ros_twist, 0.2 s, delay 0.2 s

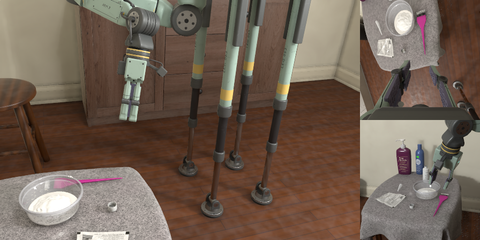R 499 321 601, 22 25 -94, -22 -93 -30, 46. Camera 668 1181 1036, -31 -83 -46, -94 32 5

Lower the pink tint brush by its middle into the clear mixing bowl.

twist: {linear: {x: 0.122, y: 0.010, z: -0.179}, angular: {x: -0.09, y: -0.14, z: 0.22}}
gripper: {position: 0.029}
